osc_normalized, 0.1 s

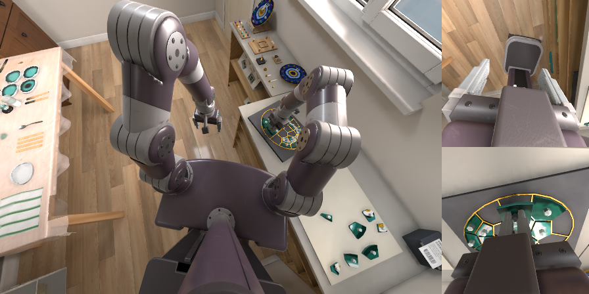R 450 -216 828, -2 0 -100, 76 65 -2, 12. L 327 127 964, 0 0 -100, 0 -100 0, 94. Base. Camera -2 10 1587, 36 6 -93, 17 -99 0

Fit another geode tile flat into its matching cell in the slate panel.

[-0.001, 0.002, -0.018, 0.000, 0.000, 0.000, 1.00, 0.000, 0.000, 0.000, 0.000, 0.000, 0.000, -1.00, 0.000, 0.000, 0.000]
